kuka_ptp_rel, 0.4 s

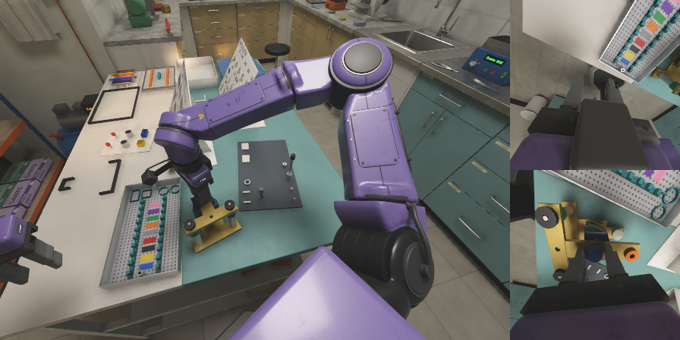R joints 130 38 54 113 91 84 -58, 447 -138 142, 0 0 -100, 100 8 0, 36. L joints 141 43 49 111 -30 -93 70, 454 187 201, 0 0 -100, -16 -99 0, 42. Torso joints 737. Base. Head -40 49. Camera 110 -50 600, 51 -42 -75, -64 -77 0

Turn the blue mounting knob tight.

R: PTP_REL {A1 -0.41, A2 0.39, A3 0.46, A4 0.10, A5 -0.44, A6 0.15, A7 -47.02}
